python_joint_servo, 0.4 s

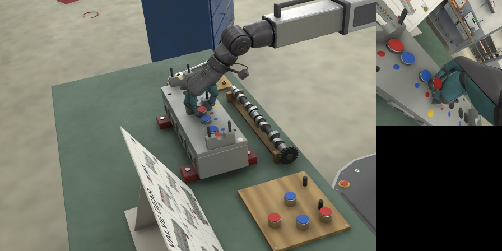R joints -4 91 200 -11 -53 1, 842 30 114, 2 -18 -98, 100 5 1, 24, tips 15 28 122, 24 68 123, 7 67 122, -8 28 64, -17 31 56. Torso joints 626. Base. Camera 1156 1193 850, -19 -82 -55, -95 29 -12
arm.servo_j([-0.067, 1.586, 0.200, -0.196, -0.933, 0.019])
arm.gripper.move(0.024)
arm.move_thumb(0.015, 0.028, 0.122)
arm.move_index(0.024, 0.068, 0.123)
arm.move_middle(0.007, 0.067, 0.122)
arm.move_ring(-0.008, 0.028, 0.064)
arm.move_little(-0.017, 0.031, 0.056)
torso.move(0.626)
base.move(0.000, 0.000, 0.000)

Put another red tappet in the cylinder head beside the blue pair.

arm.servo_j([-0.067, 1.577, 0.200, -0.199, -0.924, 0.022])
arm.gripper.move(0.009)
arm.move_thumb(0.017, 0.041, 0.118)
arm.move_index(0.023, 0.061, 0.122)
arm.move_middle(0.006, 0.062, 0.121)
arm.move_ring(-0.009, 0.028, 0.063)
arm.move_little(-0.017, 0.031, 0.057)
